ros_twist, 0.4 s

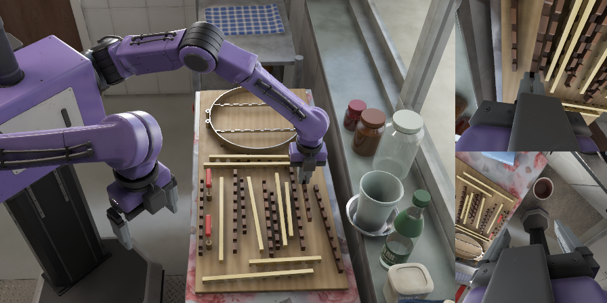R 539 -19 391, 0 0 -100, 0 -100 0, 94. L 542 493 70, 1 0 -100, -71 -70 -1, 9. Base. Camera 971 -264 1074, -48 50 -73, 73 68 -1

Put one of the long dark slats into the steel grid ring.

right_twist: {linear: {x: 0.000, y: 0.000, z: 0.000}, angular: {x: 0.00, y: 0.00, z: 0.00}}
right_gripper: {position: 0.094}
left_twist: {linear: {x: -0.197, y: 0.128, z: 0.013}, angular: {x: 0.01, y: 0.00, z: 0.00}}
left_gripper: {position: 0.000}
cmd_vel: {linear: {x: 0.000, y: 0.000}, angular: {z: 0.000}}
